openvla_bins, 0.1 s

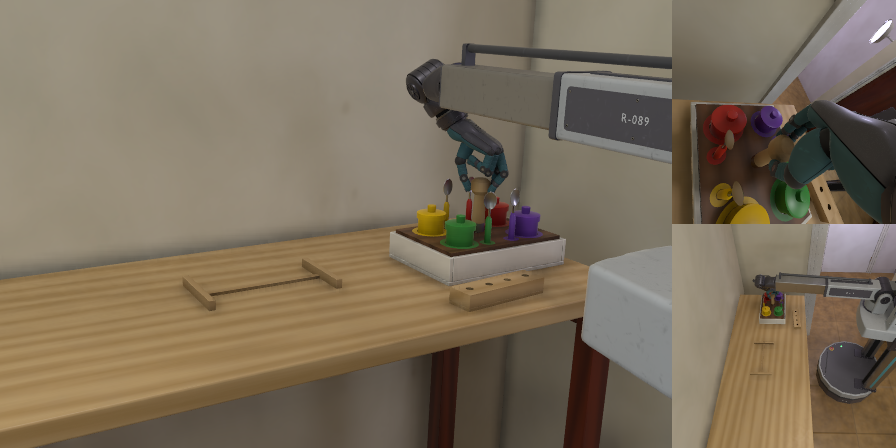R 286 -76 1479, -2 96 27, 96 9 -27, 30, tips 15 25 122, 24 70 123, 5 70 123, -8 28 64, -17 31 56. Base. Camera 464, 2 -97 -26

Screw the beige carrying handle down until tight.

128 128 128 128 116 125 86 128 128 128 128 128 128 128 128 128 127 128 127 128 128 128 128 128 128
